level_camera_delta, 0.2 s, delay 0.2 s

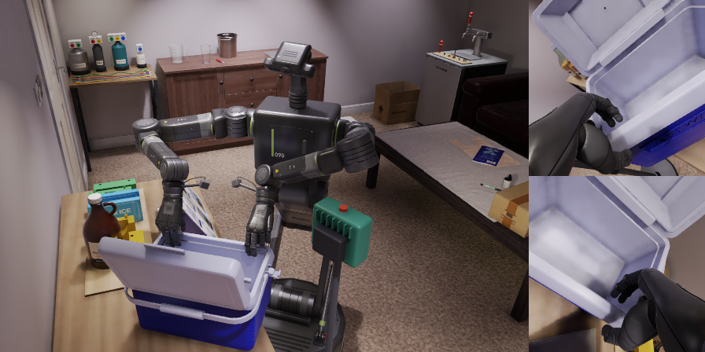R -270 862 1143, 7 96 28, -24 29 -93, 43, tips 15 18 124, 24 76 125, 6 76 125, -10 41 66, -21 39 60. L -28 861 1084, -2 100 -8, 25 9 97, 44, tips 15 -17 125, 24 -76 125, 6 -76 125, -10 -40 66, -22 -39 60. Base. Camera 1817, 0 49 87, 100 0 0

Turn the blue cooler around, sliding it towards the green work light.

R500502502500500500497t500502500i500498500m500497500r500500500l500500500 L500502500500500500496t500497500i500503500m500503500r500500500l500501500 B500500500
